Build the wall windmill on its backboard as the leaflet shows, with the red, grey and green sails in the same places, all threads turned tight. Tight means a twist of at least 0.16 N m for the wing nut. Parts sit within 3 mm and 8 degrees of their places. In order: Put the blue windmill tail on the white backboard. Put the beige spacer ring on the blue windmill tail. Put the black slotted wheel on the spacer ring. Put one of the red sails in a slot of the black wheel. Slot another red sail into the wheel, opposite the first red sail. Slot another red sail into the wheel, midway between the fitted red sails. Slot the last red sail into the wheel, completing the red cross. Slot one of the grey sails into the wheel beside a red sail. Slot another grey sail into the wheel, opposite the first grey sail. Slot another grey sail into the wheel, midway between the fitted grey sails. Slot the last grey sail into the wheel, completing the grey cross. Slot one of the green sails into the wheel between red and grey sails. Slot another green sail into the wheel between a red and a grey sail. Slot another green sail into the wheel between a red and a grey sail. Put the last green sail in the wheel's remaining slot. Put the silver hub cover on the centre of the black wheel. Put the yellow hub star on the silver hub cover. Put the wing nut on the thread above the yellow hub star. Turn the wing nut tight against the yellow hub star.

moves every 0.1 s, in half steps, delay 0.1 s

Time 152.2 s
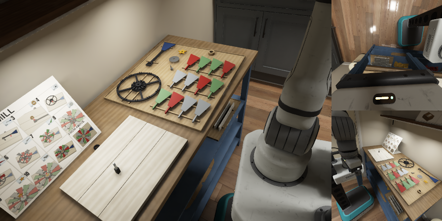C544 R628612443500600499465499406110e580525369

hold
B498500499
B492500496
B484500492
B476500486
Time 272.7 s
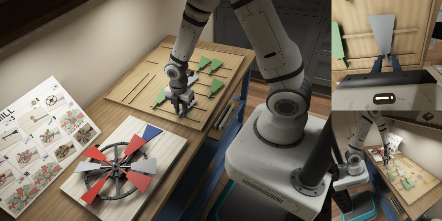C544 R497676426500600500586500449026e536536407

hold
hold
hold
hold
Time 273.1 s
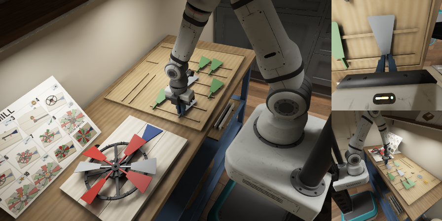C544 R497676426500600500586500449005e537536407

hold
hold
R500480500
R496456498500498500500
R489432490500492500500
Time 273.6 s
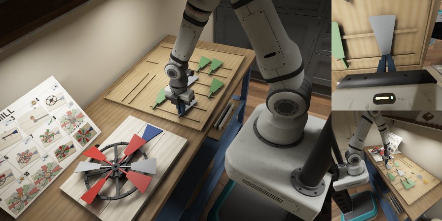C544 R497672426500600500586500450005e540534405

R478422478500488500500
R456430458500484500500
R438448440498482499500
R424470432498482499500
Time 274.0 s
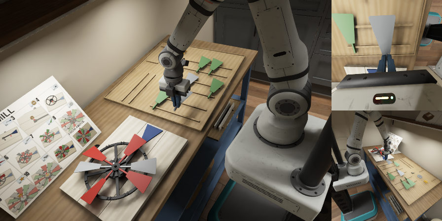C544 R488658418500600500591500459005e546530397

R419486429500484500500
R418496426499484502500
R419500424497482501500
R418502426497482501500
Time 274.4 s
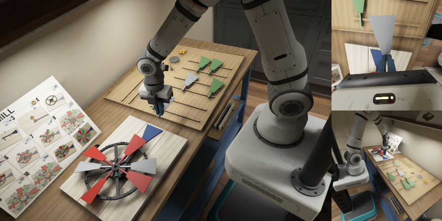C544 R473656405500600501595500470005e537533392

R418502426499482502500
R420500427499482502500
R421500425500484500500
R420504427500484500500
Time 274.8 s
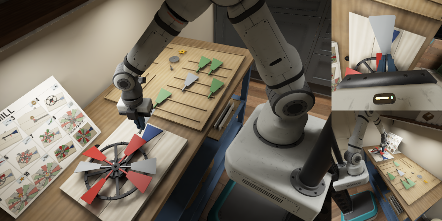C544 R456656389500600500598500483005e526539385

R421510430499484502500
R432526440499488502500
R446540451499492502500
R468544471
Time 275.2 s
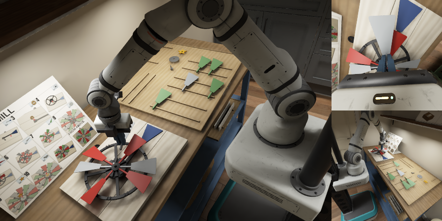C544 R439661374500600501600500493005e514548379

R487538489
R498522499
hold
hold
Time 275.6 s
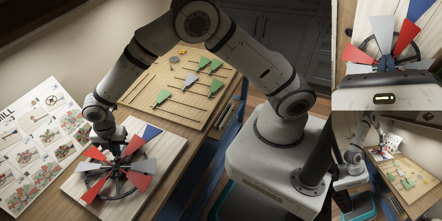C544 R437666373500600500600500494005e511551379

hold
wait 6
R502502501
hold
R500504500
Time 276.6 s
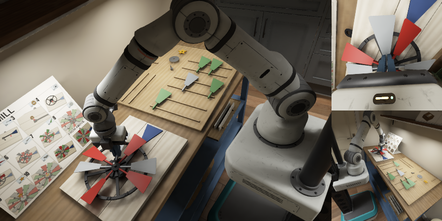C544 R438667373500600500600500494005e511551379

R501506498
R500508496
R500506496
R499504497
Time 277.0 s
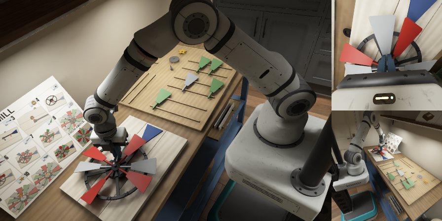C544 R437668372500600500600500494005e510552378

R500502500
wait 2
R500500500500500500510
R500500500500500500507
hold
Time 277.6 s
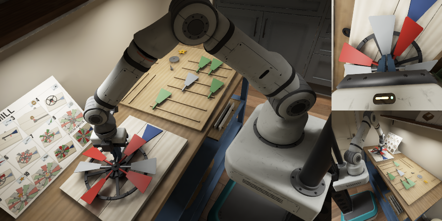C544 R437668372500600500600500494005e510552378

hold
hold
hold
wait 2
R500480500
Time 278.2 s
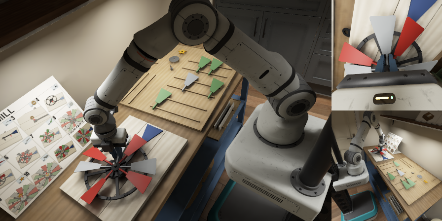C544 R437668372500600500600500494012e510552378

R503460504
R517448524500504500500
R534450548500510500514
R548462570498512499500
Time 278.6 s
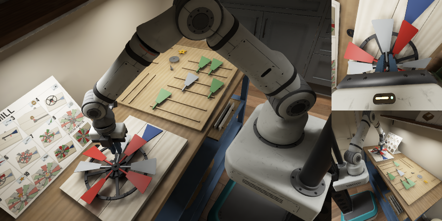C544 R440660375499600500600501491012e516546381

R557478584499512497500
R559490589501512498500
R560496590502514501500
R560498590500514500500
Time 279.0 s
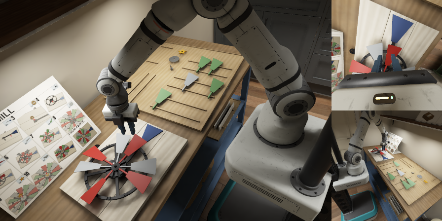C544 R452656393500600500598500482026e526539389

R560500590501512498500
R560500592501512498500
R560500590503512499500
R560498590502512501500
